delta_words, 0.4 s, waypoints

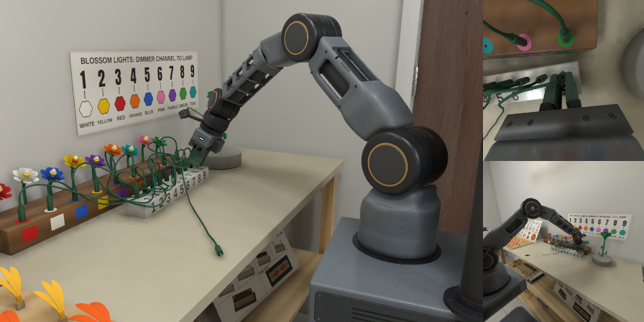R -130 306 1169, -45 88 16, 35 0 94, 10. Base. Camera 366, 0 25 97, 100 0 0

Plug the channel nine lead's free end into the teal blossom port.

R right 0 tipaway 0 open 15 B500500500
